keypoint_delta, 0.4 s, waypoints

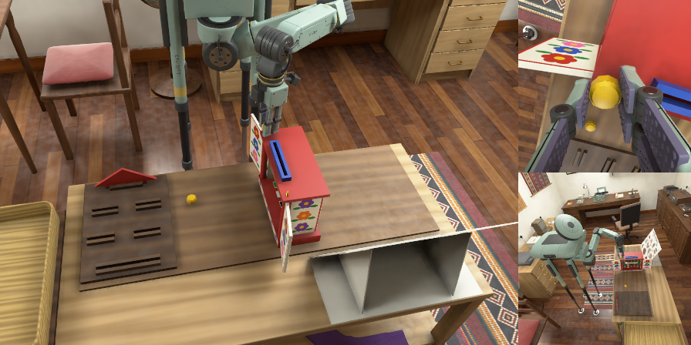R 57 792 904, -1 100 0, 51 1 -86, 26. Base. Camera 1782, 3 74 68, 100 -5 0

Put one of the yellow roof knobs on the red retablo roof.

R500507500513500477486500522 B500500500
